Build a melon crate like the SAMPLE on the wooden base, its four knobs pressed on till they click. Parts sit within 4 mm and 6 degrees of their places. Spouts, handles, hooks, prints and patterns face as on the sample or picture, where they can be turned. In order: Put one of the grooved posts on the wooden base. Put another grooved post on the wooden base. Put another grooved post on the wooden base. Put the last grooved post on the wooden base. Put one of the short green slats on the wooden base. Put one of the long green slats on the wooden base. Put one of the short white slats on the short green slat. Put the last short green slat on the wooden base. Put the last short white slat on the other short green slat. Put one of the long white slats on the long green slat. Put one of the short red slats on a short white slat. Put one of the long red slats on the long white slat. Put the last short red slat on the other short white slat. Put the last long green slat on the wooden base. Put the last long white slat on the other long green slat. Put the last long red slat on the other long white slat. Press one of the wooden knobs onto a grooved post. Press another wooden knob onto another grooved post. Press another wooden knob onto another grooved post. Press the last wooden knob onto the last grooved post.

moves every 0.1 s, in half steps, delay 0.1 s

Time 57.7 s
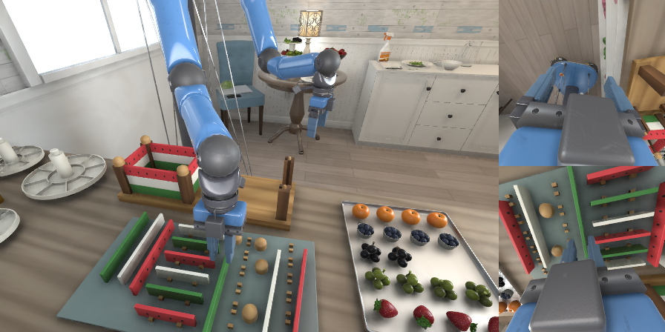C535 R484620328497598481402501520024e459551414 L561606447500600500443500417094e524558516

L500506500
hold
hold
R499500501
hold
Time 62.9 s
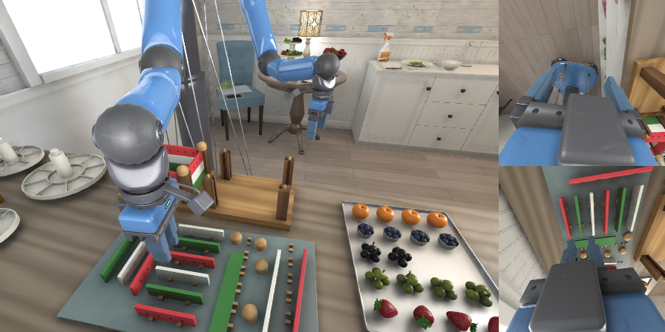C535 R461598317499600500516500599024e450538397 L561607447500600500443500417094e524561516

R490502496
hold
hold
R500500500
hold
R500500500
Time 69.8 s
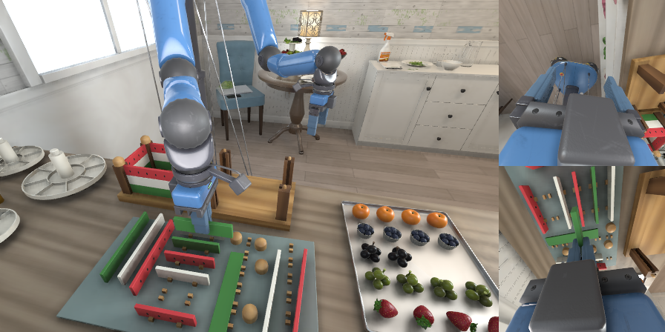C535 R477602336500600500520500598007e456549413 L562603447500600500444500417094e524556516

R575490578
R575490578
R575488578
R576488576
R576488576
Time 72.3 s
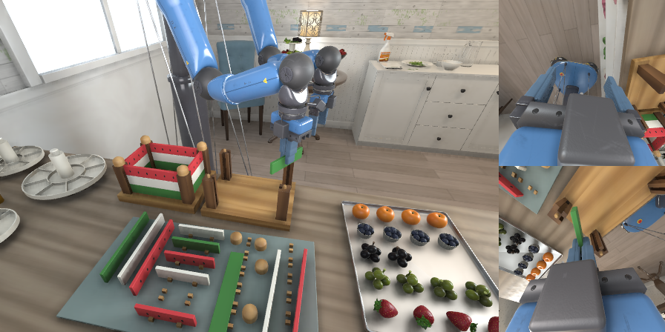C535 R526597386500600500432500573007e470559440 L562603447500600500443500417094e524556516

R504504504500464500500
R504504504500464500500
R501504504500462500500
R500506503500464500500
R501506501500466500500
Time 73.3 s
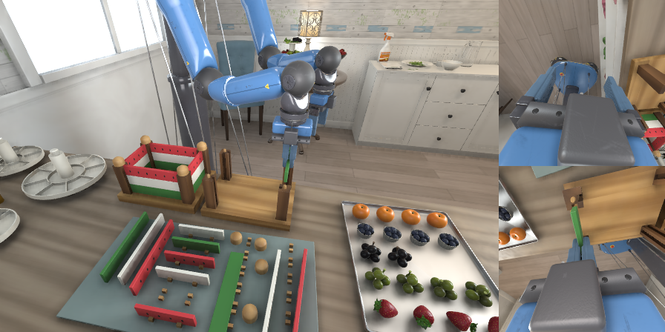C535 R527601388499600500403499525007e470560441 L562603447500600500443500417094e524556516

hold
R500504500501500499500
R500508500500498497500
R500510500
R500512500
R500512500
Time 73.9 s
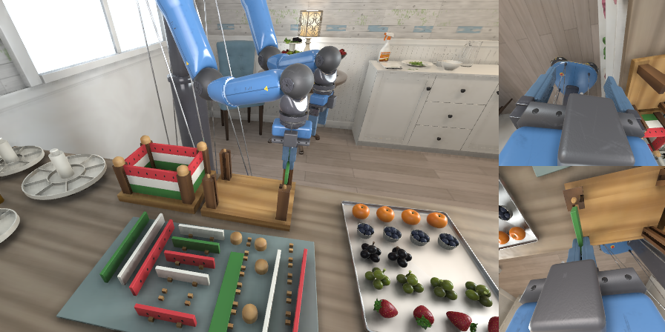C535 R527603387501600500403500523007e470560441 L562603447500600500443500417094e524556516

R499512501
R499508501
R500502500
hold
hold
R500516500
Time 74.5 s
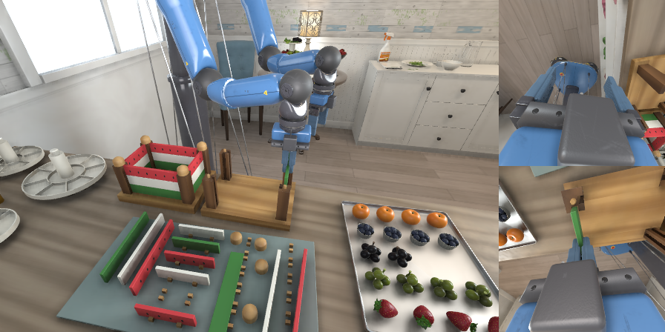C535 R527605387501600500403501524007e469560441 L562603447500600500443500417094e524556516

R500534500
R499546501
R500554500
R500558500
R499556501
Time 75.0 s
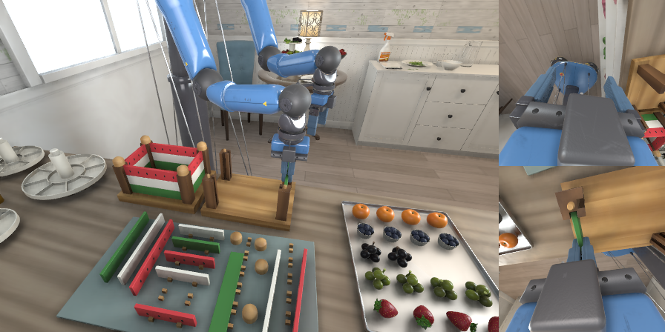C535 R527617387500600500403500524007e469561442 L561603447500600500443500417094e524556516

R499554501
R500550500
R500536500
R500520500500500500513
R500508500
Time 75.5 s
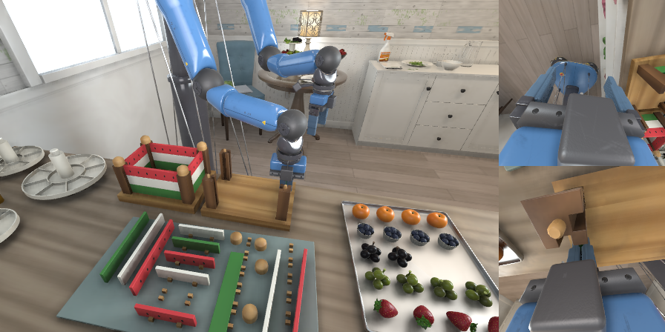C535 R527629387500600500403500524007e469561442 L562603447500600500443500417094e524556516

hold
hold
hold
hold
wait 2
R500480500
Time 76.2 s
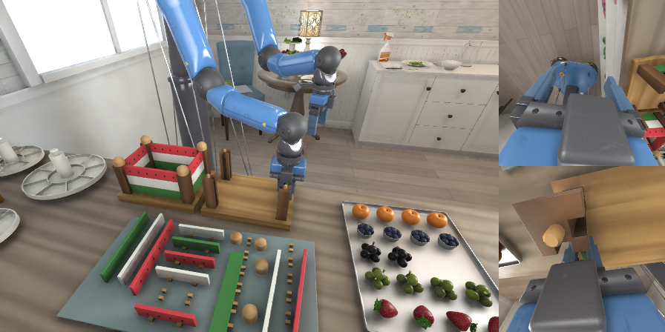C535 R527630387500600500403500524020e469560442 L562603447500600500443500417094e524556516

R500458500
R499438501
R494428500500500500504
R477436492
R455452483
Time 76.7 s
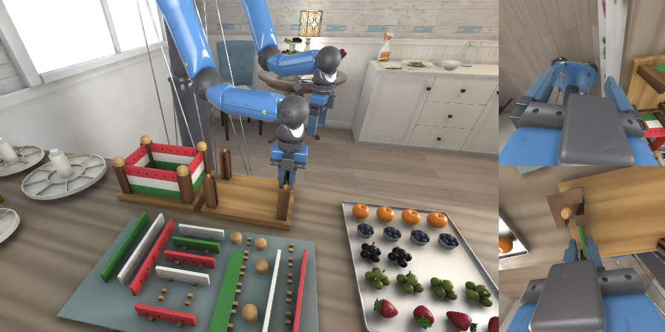C535 R527618387501600500403501524020e468561442 L562603447500600500443500417094e524556516

R429472472
R409486463501498501500
R400494462
R400498462500498500500
R400500462
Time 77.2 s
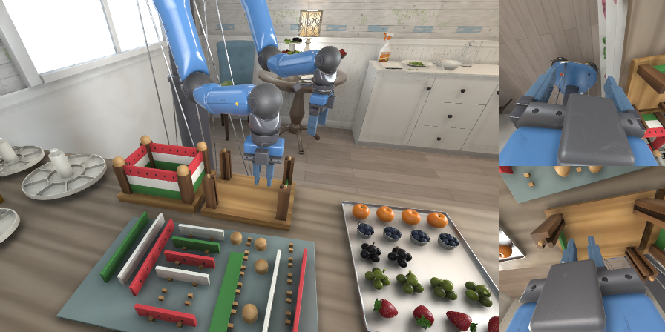C535 R506610379501600501403501523024e459564443 L561603447500600500443500418094e524556516

R401500460499498501500
R401500460
R402500462499498501500
R401500460501496501500
R400500462
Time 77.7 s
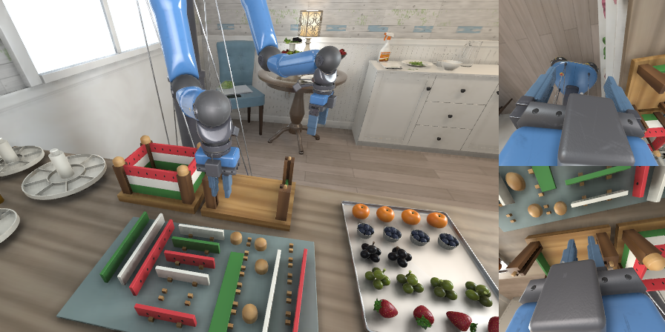C535 R479610368501600500402501521024e450565442 L562603447500600500444500417094e524556516

R400502465499498501500
R398506469
R397512479500498500500
R397518487
R398524497499498501500
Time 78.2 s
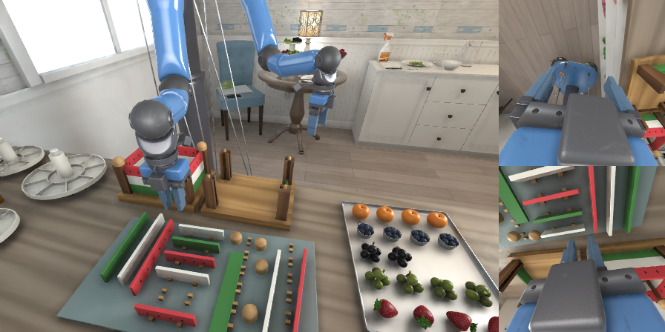C535 R450612359501600501402501518024e443564437 L562603447500600500443500417094e524556516

R401528506
R415530509
R432530509
R458526506
R480520503
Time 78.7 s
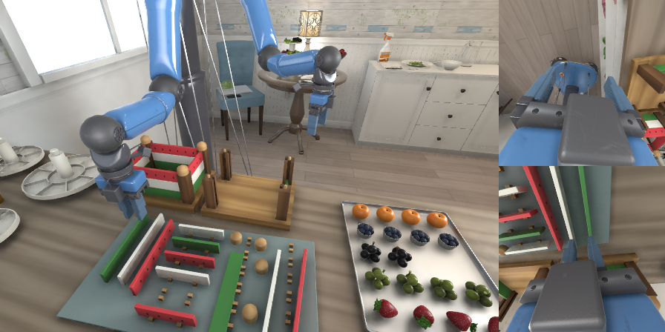C535 R425620359501600500402501517024e436564438 L561603447500600500443500417094e524556516

R493512501
hold
hold
hold
R500498500500498500500
R500502500
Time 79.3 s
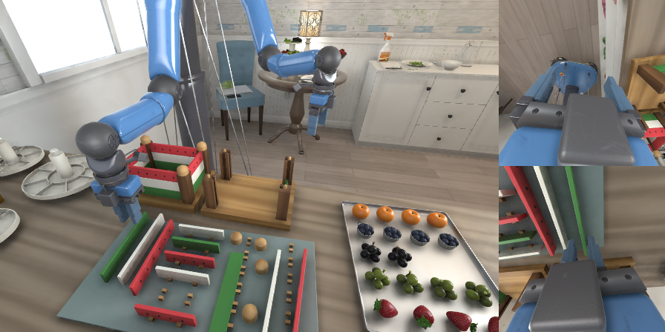C535 R422623359501600500402500517024e435564438 L562603447500600500443500417094e524556516

R500514500
R499530501
R499542501
R499546501
R500536500
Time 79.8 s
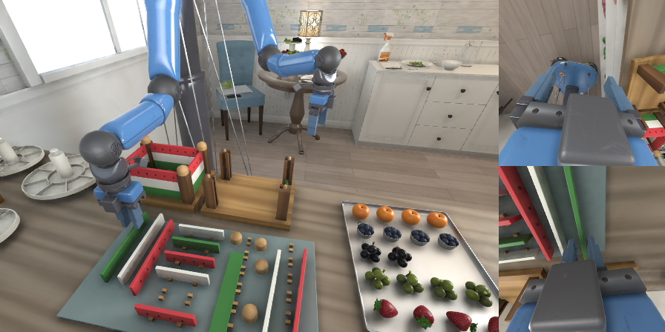C535 R422629360501600500401500517024e435564438 L562603447500600500443500417094e524556516

R500522500
R501510501
hold
R500500500
R500500500500500503476
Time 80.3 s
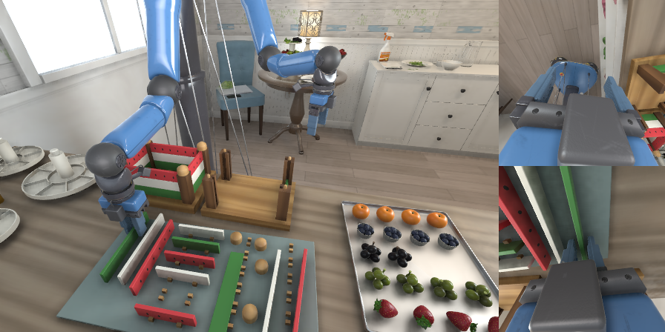C535 R422635360501600500401500517024e435564438 L561603447500600500443500417094e524556516

hold
R500498500500500500500
hold
hold
R499500501
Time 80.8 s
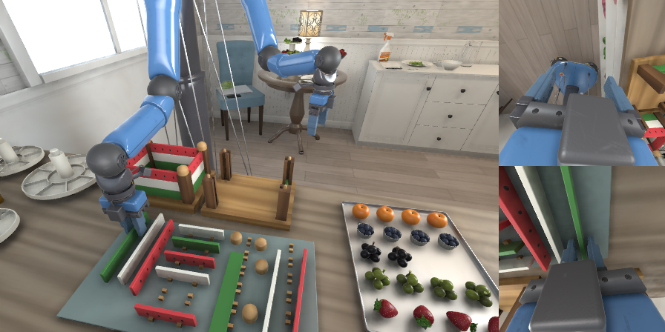C535 R422635360500600500401500517024e435564438 L561603447500600500443500417094e524556516

hold
hold
hold
hold
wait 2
R503482500
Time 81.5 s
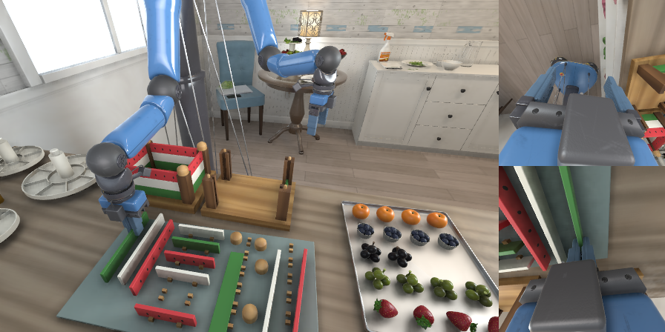C535 R422635360500600500401500517007e435564438 L561603447500600500443500417094e524556516

R506462500500502500500
R524450504500510500500
R542446508500518500500
R552454510500526500500
R555466510501532499500
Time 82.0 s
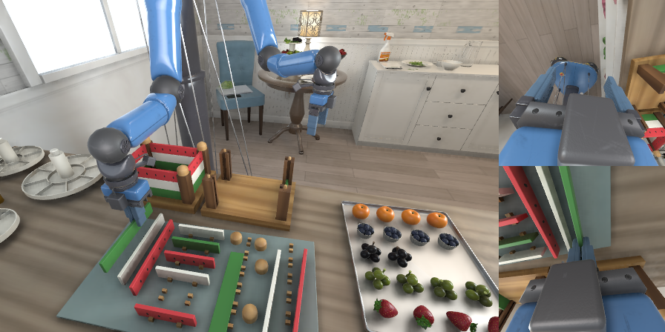C535 R429623361499600500404499526007e437565441 L561603447500600500443500417094e524556516

R555476510501534499500
R557480508500534500500
R557480508500534500500
R555480510499536499500
R555480510499536499500
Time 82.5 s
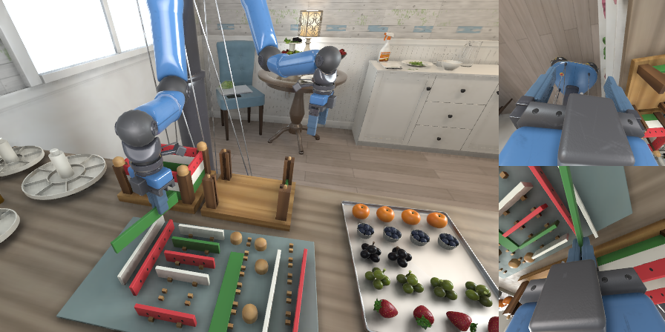C535 R443618363499600500415499553007e441566443 L561603447500600500443500417094e524556516

R555480510501534499500
R557480508501534499500
R557480508500536500500
R555480510500536500500
R557480511500534500500
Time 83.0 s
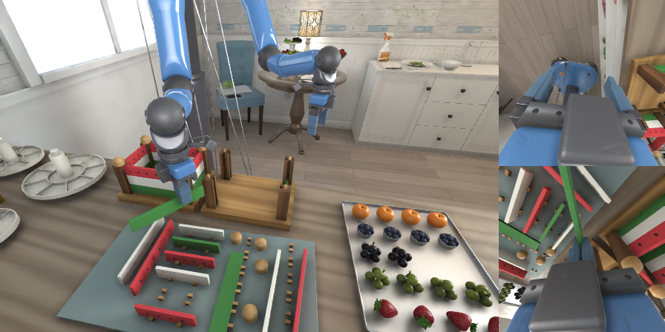C535 R459612366500600500439500579007e445566444 L561603447500600500443500417094e524556516

R557480508500534500500
R555478510500536500500
R555478510499536499500
R557480508499534499500
R557480508501534499500
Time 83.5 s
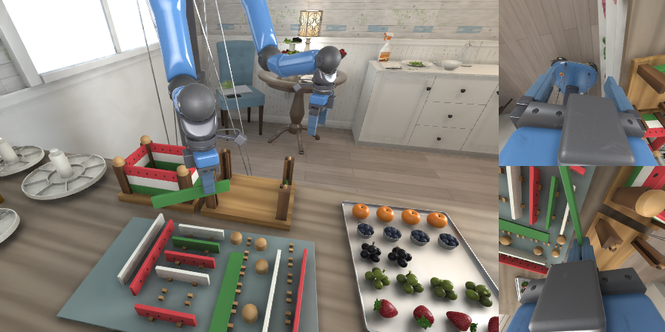C535 R475606369500600500469500595007e449565443 L562603447500600500443500417094e524556516

R555480510501536499500
R555480510500536500500
R555480510500534500500
R558480510500534500500
R561480510500534500500
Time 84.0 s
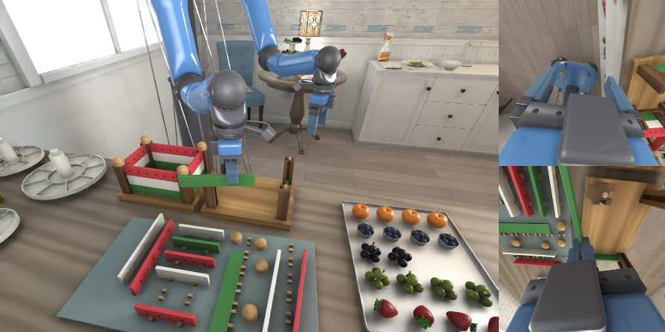C535 R490601372500600500502500600007e455564440 L561603447500600500443500417094e524556516

R562486511500526500500
R561494510499518499500
R542508508499510499500
R518518504501504499500
R504512501
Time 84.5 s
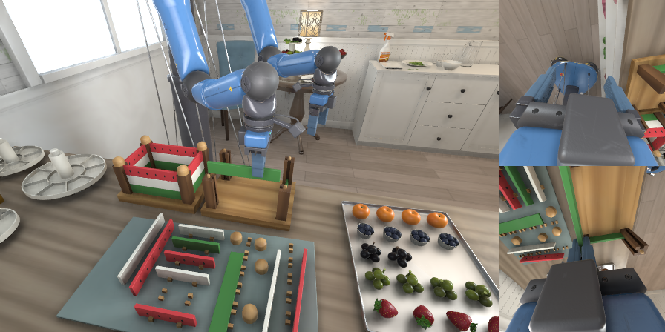C535 R506599374500600500523500597007e462561438 L562603447500600500443500417094e524556516

hold
hold
hold
R501506499499500501500
R501512499
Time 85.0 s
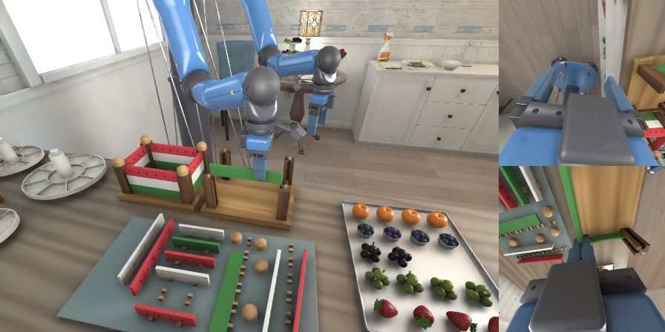C535 R507601374501600500524499597007e462561438 L561603447500600500443500417094e524556516

R501512499
R500512500
R500512500
R500512500
R500508500
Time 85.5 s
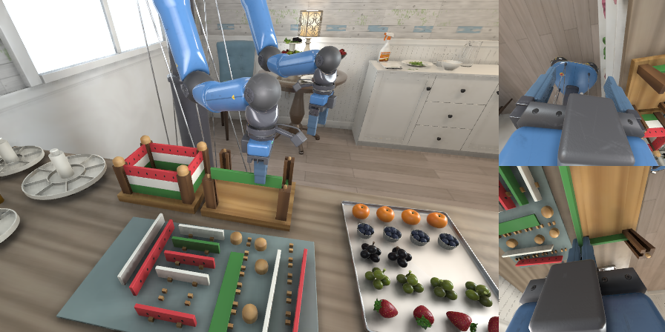C535 R507604374500600500524500597007e462562438 L561603447500600500443500417094e524556516

hold
hold
R499514501
R499532501
R500546500
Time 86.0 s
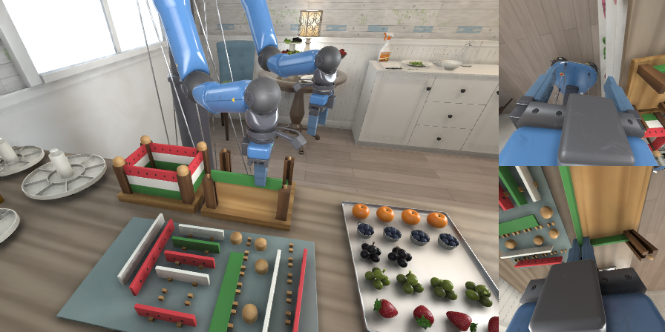C535 R507607374500600500524500597007e461562439 L562603447500600500443500417094e524556516

R500554500
R499558501
R499558501499500499500
R500554500
R500550500
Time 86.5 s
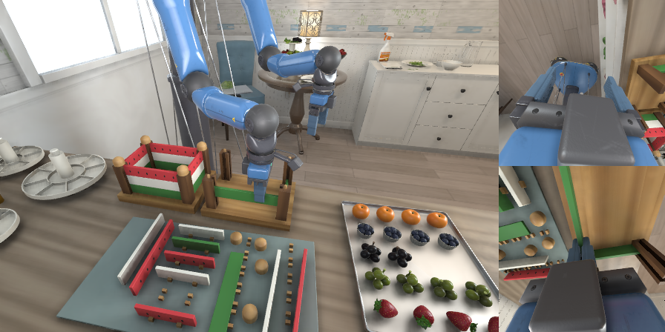C535 R507622374500600500524500597007e461562440 L562603447500600500443500417094e524556516

R500536500
R500520500500500500513
R500508500
hold
hold
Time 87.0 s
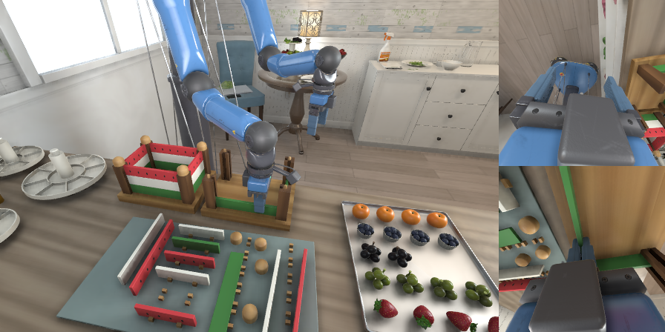C535 R507630374500600500524500597007e461562439 L561603447500600500443500417094e524556516

hold
hold
hold
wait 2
R500482500
R496466499
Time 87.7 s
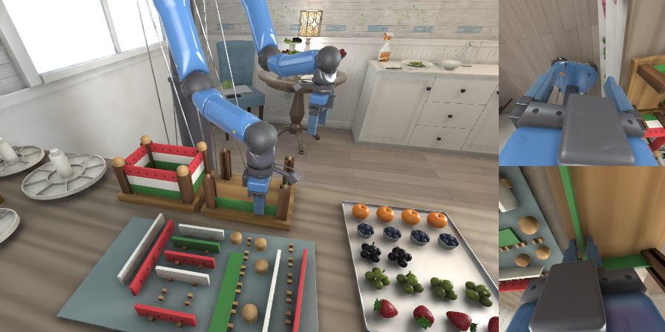C535 R507630374500600500524500597020e461562439 L561603447500600500443500417094e524556516

R484458493
R467460487500498500504
R443470477
R424484469500498500500
R414494465500496500500
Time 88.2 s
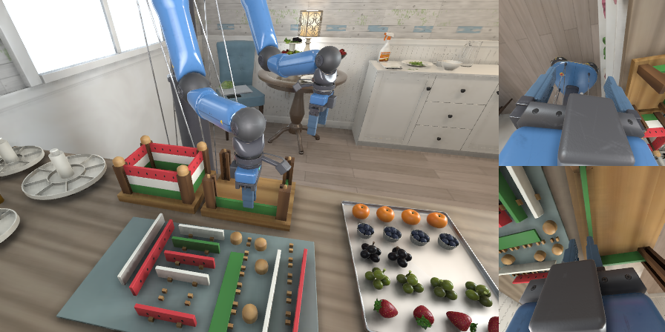C535 R497621370501600500523500597020e458563440 L562603447500600500443500417094e524556516

R412498463500496500500
R411498465499496501500
R415498466
R428502470501498501500
R443506477
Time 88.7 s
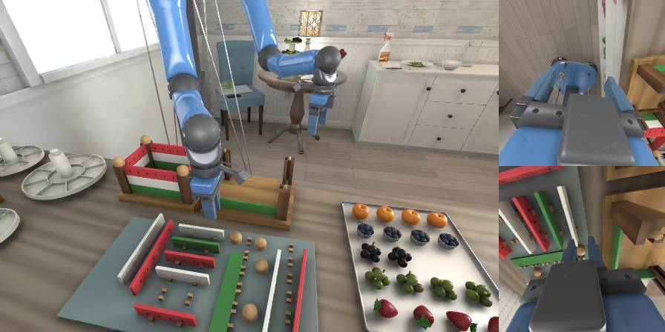C535 R473620360501600499520500598024e450564438 L561603447500600500443500417094e524556516

R466512486
R484516493
R496510499
hold
hold
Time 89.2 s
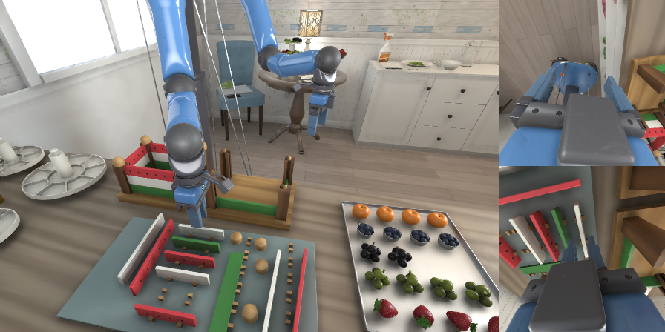C535 R467623357500600500520500598024e448563435 L562603447500600500443500417094e524556516

hold
R500514503
R500532503497498500500
R500542503
R501544501
R501536501
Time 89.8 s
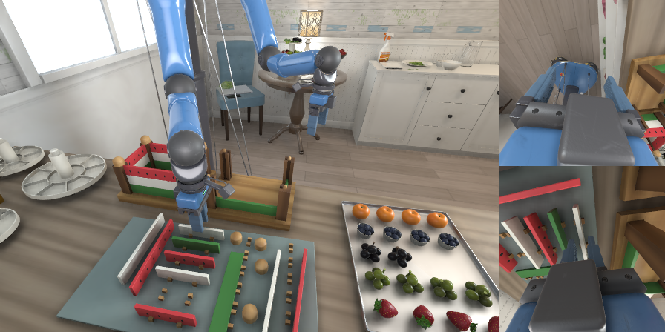C535 R467629358500600499519501598024e448563436 L561603447500600500443500417094e524556516

R500524500
R500512500
R500502500
hold
R500498500500500500476
hold
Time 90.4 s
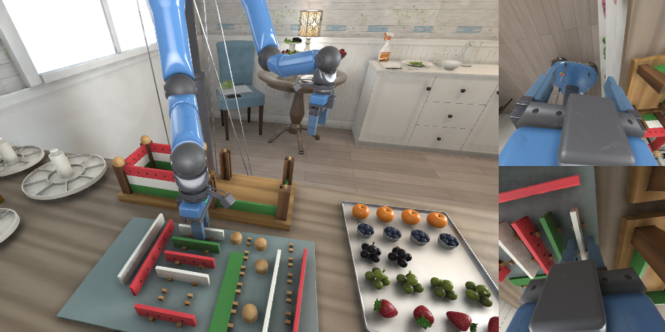C535 R467635358500600499519501598024e448563435 L561603447500600500443500417094e524556516

hold
hold
hold
hold
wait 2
R501482501
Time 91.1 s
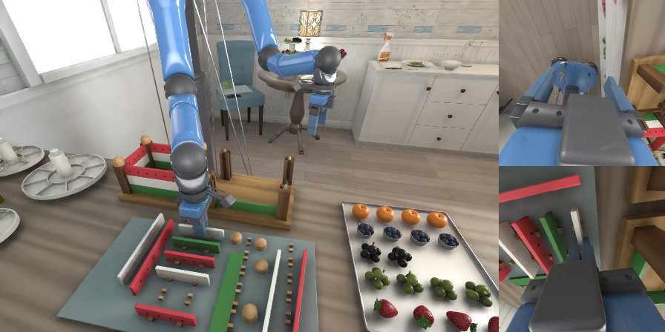C535 R467635358500600499519501598007e448563435 L561603447500600500443500417094e524556516

R504462504500498500500
R518450510500488500500
R531446517500478500500
R538454521501472501500
R541466521501468501500
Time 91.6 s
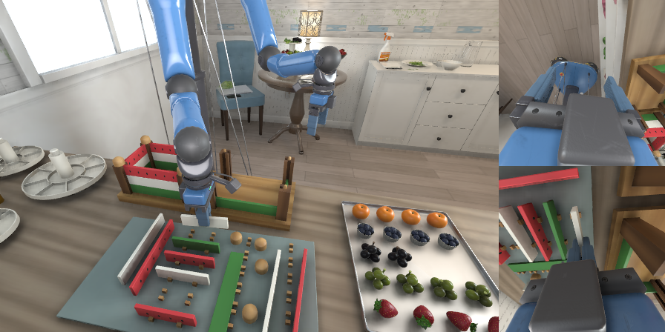C535 R471625360500600498510502599007e449564438 L561603447500600500443500417094e524556516

R541474518501464499500
R542478520501464499500
R544478521500466500500
R544478521500466500500
R542480523501466499500
